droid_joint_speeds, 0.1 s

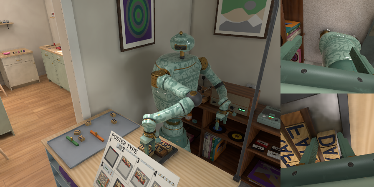R joints 93 0 110 115 76 88 33, 272 -524 894, 0 0 -100, 6 -100 0, 44. L joints 25 43 -54 116 75 -110 92, 331 207 762, 0 0 -100, 0 -100 0, 110. Torso joints 339. Base. Camera 962 -1146 1711, -70 57 -42, 65 76 -4

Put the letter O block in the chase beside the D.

[0.18, -0.01, -0.14, 0.13, -0.23, 0.08, -0.04, 0.60, 0.00, 0.00, 0.00, 0.00, 0.00, 0.01, 0.00, 0.00, 0.000, 0.000, 0.000, 0.00]
